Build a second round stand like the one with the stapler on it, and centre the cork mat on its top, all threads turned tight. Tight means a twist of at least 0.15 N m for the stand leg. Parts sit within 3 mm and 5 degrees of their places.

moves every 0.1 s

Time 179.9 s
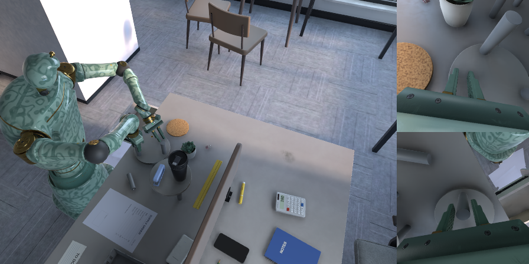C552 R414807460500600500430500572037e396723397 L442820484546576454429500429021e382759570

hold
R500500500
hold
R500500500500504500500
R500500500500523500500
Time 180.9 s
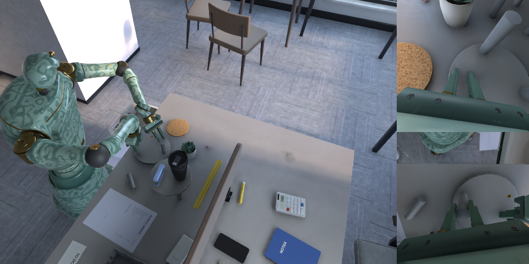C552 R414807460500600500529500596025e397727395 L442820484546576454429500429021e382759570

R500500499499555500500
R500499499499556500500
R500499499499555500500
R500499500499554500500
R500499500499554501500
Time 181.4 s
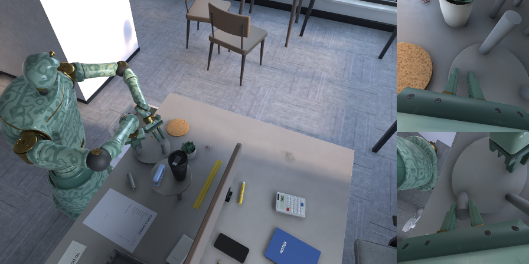C552 R414807460501600501597499524025e397731393 L442820484546576454429500429021e382759570

R500499500499555501500
R499499500499555501500
R499499500499555501500
R499499500499555501500
R500498500500555501500
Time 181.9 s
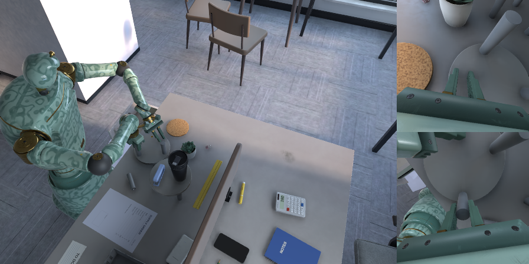C552 R414807460501600500570499428025e397737392 L442820484546576454429500429021e382759570

R500498500500554501500e499515498
R499498500500554501500
R499498500500554501500
R499498501500555501500
R500498501500555501500
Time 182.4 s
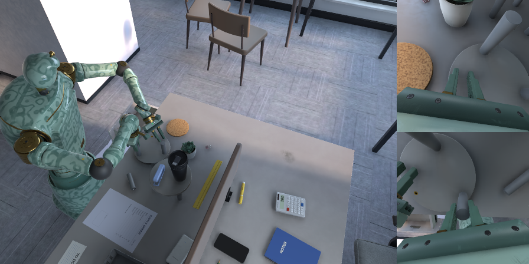C552 R414807459501600499474500403025e396744391 L442820484546576454429500429021e382759570

R500498501501555501500
R500498500501554501500
R500498501501554501500
R500498501501555500500
R501498501501555500500
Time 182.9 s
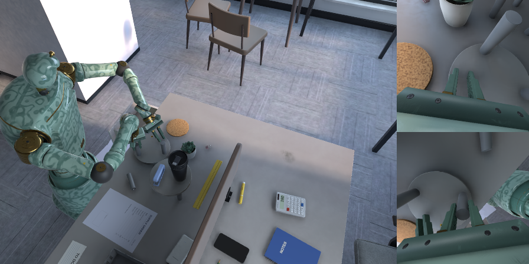C552 R413807459500600499404500473025e395752391 L442820484546576454429500429021e382759570

R501498501501555500500
R501498501501551500500
R501498501501532500500
hold
hold
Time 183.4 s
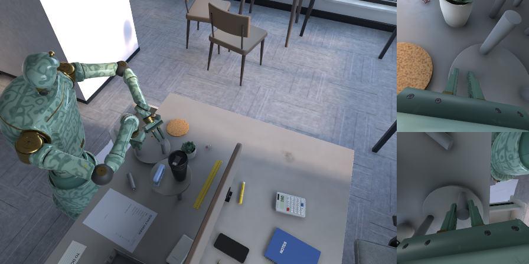C552 R413807459500600499405500532025e393757392 L442820484546576454429500429021e382759570

hold
R501498501501500499512
hold
R500499501501499500500
R500501500
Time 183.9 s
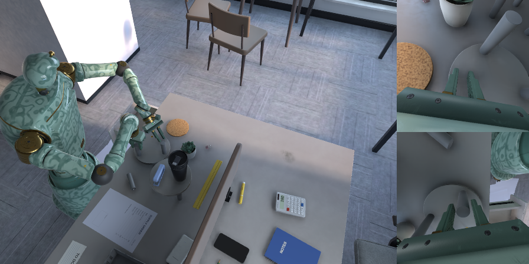C552 R414807460500600500405500532037e393757391 L442820484546576454429500429021e382759570

R500501500501487500500
R500501500500465500500
R500500500500451500500
R500500500500447500500
R500500499500445500500
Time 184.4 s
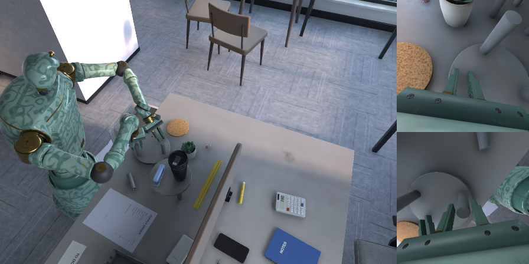C552 R414807460500600500409500458037e395752391 L442820484546576454429500429021e382759570

R500500499500445500500
R500500500500446500500
R500500500501446500500
R500500500501446500500
R500500500500445500500
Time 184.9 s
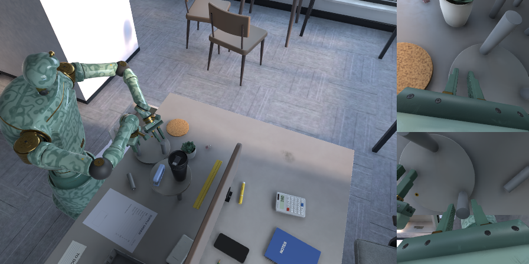C552 R413807459500600500490500401037e396744391 L442820484546576454429500429021e382759570

R500500500500446500500
R501500500500446500500
R501500500501446500500
R500500500501446500500
R500500499500446500500
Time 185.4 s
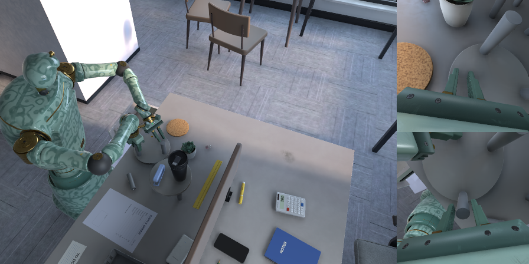C552 R414807460500600500580500440037e397737392 L442820484546576454429500429021e382759570

R500500500500445500500
R500500500500445500500
R500500500500445500500
R500500500501446501500e500494501
R500500500501445501500
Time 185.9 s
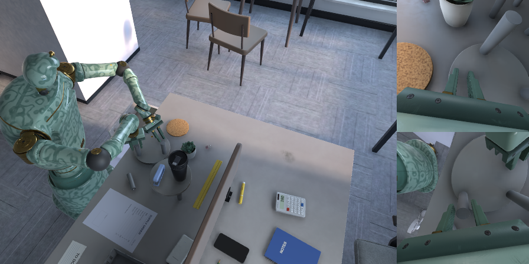C552 R413807460500600500596500528037e397731393 L442820484546576454429500429021e382759570

R501501499500445500500
R500500500500445500500
R500500500500446500500
R500500500501446500500
R500500499500446501500
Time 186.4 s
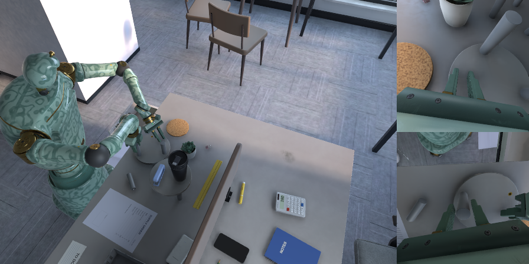C552 R413807460500600500514500599037e397726395 L442820484546576454429500429021e382759570

R501500500500446500500
R501500500501445500500
R500500500501445501500
R500500499500457500500
R500500500500480500500
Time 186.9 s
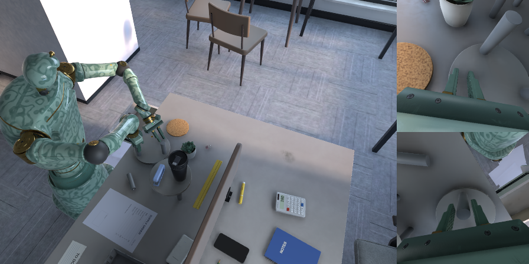C552 R414807459500600500432500573037e396723396 L442820484546576454429500429021e382759570

hold
hold
R500500500500500500480
hold
hold
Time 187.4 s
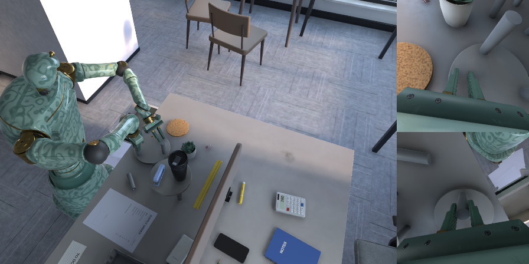C552 R414807460500600500431500572025e396723397 L442820484546576454429500429021e382759570

hold
R501500500500513500500
R501500500499535500490
R501500500499549500500
R501500500500554500500
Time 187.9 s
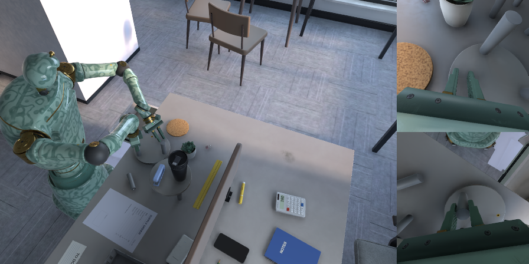C552 R413807460500600500478500598025e396724396 L442820484546576454429500429021e382759570

R501500499499555500500
R501500499499555500500
R500500500499555500500
R500499500499555500500
R500499500499555500500
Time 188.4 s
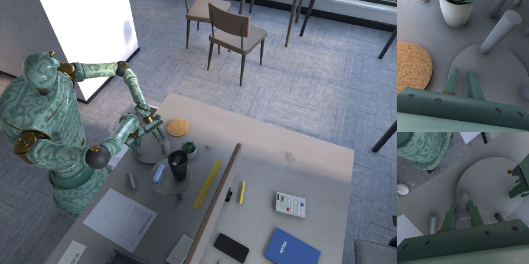C552 R414807460500600501573499568025e397728394 L442820484546576454429500429021e382759570

R500499499499555500500e500512496
R500499499499554500500
R500499500499555501500
R499499500499555501500
R499499500499555501500
